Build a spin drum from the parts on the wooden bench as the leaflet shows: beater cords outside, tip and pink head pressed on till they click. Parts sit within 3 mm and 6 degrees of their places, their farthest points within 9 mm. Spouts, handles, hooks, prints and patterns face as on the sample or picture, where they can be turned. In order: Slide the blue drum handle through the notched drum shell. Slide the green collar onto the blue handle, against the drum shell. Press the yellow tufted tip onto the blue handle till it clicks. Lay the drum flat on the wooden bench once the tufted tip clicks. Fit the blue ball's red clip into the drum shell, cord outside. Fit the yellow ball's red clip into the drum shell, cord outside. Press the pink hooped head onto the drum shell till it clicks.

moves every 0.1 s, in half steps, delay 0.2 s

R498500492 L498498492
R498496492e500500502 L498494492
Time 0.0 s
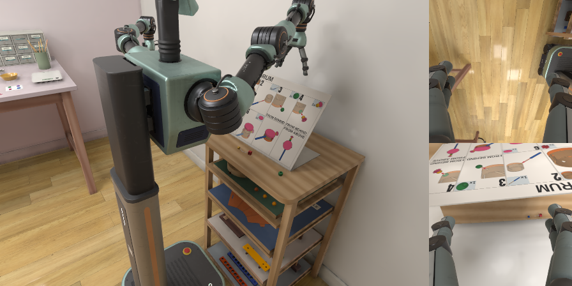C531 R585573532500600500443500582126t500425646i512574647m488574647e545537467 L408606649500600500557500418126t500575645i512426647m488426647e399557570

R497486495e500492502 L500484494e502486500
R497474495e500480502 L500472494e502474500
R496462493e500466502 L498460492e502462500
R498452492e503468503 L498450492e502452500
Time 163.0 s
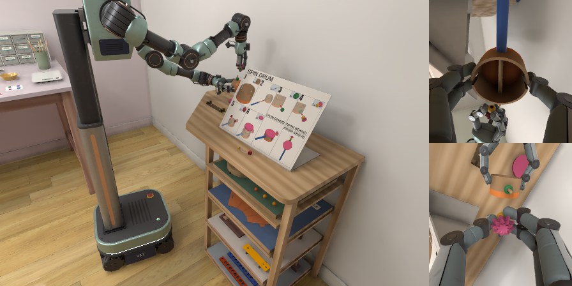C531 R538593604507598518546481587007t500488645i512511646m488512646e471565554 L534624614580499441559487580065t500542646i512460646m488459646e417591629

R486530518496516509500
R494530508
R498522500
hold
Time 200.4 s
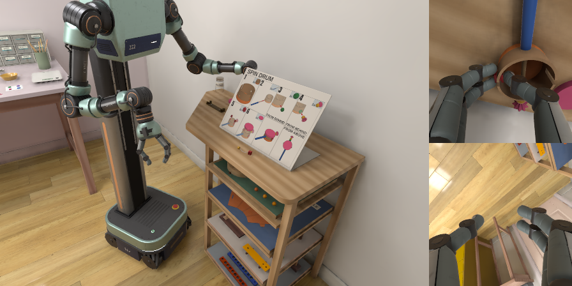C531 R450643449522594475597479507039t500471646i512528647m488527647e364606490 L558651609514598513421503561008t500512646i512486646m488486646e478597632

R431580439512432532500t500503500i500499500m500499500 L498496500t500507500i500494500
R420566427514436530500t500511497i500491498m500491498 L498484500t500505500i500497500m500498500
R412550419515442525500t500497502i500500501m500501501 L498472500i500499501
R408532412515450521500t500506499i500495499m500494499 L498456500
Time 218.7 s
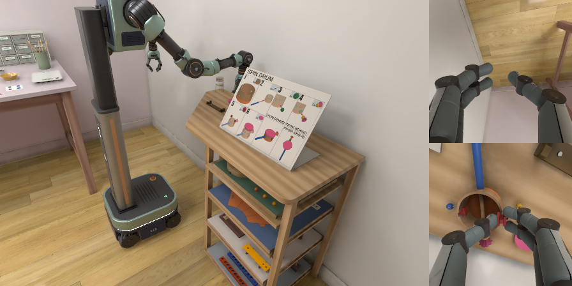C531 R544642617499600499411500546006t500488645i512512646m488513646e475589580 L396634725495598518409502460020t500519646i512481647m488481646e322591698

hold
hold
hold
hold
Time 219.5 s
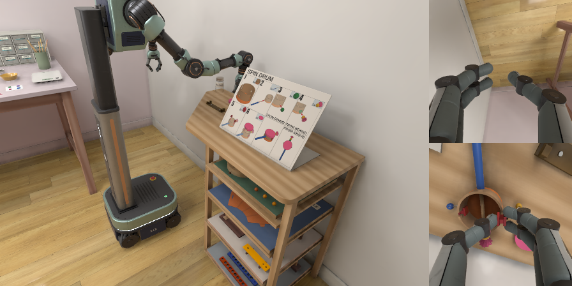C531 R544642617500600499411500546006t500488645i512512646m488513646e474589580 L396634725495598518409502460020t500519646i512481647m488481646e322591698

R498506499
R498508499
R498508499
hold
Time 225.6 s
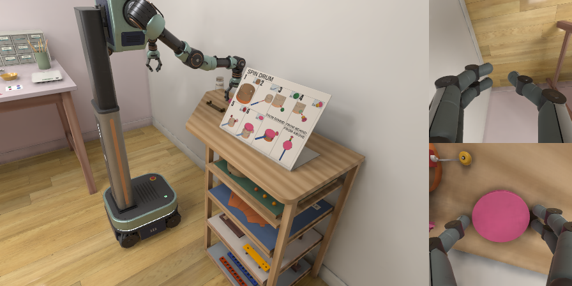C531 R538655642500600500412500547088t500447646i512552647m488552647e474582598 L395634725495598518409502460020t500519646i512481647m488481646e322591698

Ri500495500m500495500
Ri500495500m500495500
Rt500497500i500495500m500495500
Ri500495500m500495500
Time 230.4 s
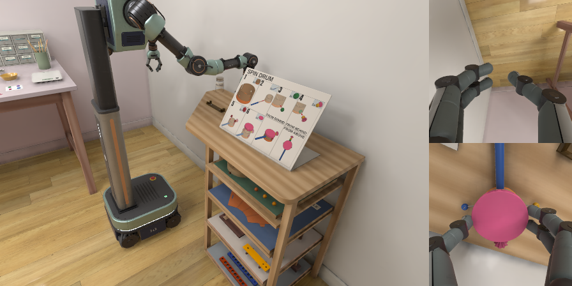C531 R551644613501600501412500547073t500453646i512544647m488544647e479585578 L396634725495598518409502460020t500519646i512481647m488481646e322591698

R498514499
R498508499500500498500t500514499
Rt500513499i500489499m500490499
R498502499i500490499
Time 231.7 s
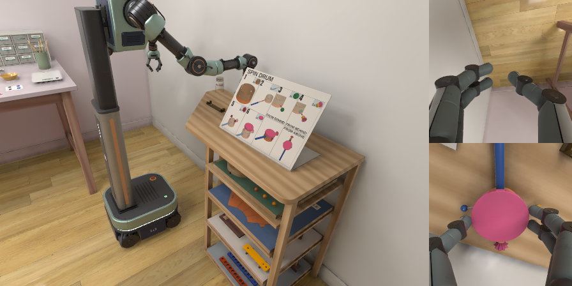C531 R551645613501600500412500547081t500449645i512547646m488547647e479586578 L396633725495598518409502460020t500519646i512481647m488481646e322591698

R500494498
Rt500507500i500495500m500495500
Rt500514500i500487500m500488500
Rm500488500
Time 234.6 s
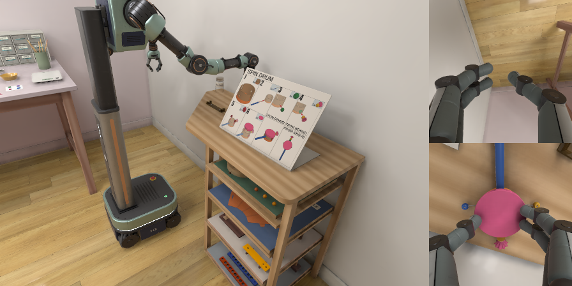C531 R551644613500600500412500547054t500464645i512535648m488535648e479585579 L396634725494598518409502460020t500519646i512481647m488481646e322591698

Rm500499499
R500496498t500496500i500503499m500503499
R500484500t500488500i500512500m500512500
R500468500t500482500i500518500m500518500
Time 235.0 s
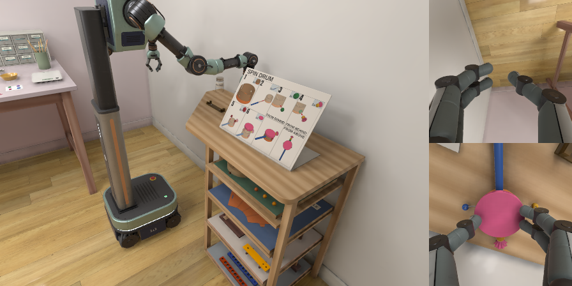C531 R551643613500600500412500547054t500464645i512535647m488535647e479585578 L395633725495598518409502460020t500519646i512481647m488481646e322591698

R500446498
R497428497
R498420499
R498422499
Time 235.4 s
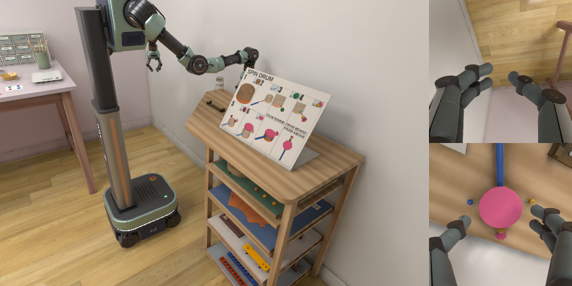C531 R551632613500600500412500547088t500447646i512551647m488552647e480584578 L396633725495598518409502460020t500519646i512481647m488481646e322591698

R500438498
R500456498
R498476499
hold
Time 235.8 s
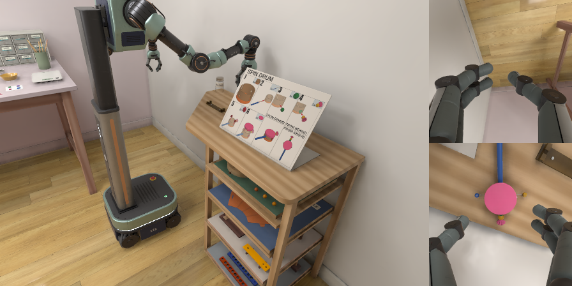C531 R551619613500600500412500547089t500446646i512552647m488553647e483582578 L396633725495598518409502460020t500519646i512481647m488481646e322591698

hold
hold
hold
hold
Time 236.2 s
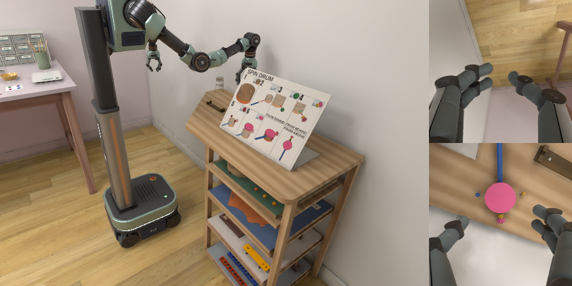C531 R551618613500600500412500547089t500446646i512552647m488553647e483581578 L396633725495598518409502460020t500519646i512481647m488481646e322591698

hold
hold
hold
hold
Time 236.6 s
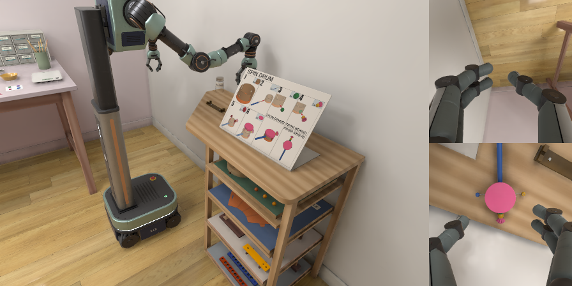C531 R551618613500600500412500547089t500446646i512552647m488553647e483581578 L396633725495598518409502460020t500519646i512481647m488481646e322591698

hold
hold
hold
hold
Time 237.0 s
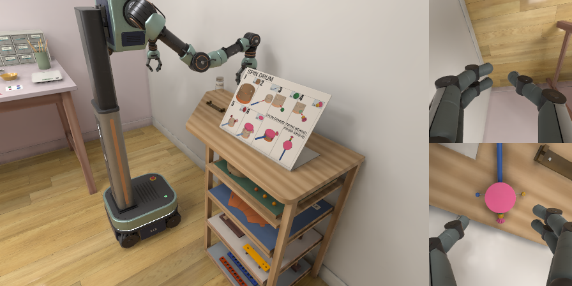C531 R551618613500600500412500547089t500446646i512552647m488553647e483581578 L396633725495598518409502460020t500519646i512481647m488481646e322591698

done
